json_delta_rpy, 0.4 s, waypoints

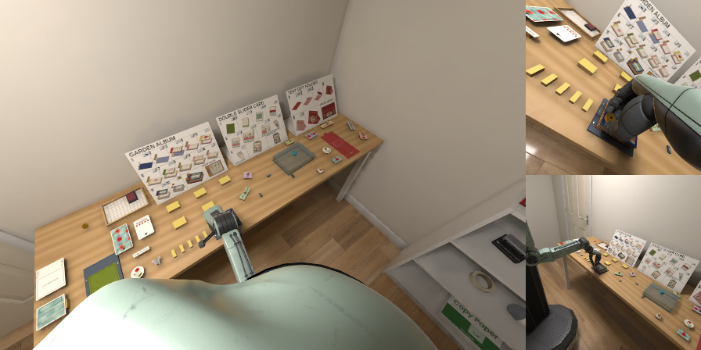R 288 421 68, 0 0 -100, 37 93 0, 15, tips 20 38 148, 31 73 150, 8 71 150, -13 52 67. Base. Head 33 52. Camera 93 41 928, 52 34 -79, 54 -84 0

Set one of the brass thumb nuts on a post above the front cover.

{"arm": {"position": {"x": 0.2, "y": -0.3, "z": -2.1}, "grip": 0.00, "thumb": {"thumb_x": 1.2, "thumb_y": 11.7, "thumb_z": -3.6}, "index": {"index_x": -1.4, "index_y": -7.7, "index_z": -2.6}, "middle": {"middle_x": 0.0, "middle_y": -4.0, "middle_z": -2.0}, "ring": {"ring_x": 0.0, "ring_y": 0.1, "ring_z": 0.0}}, "base": {"forward": 0.1, "left": 0.0, "turn_left": 0.0}}
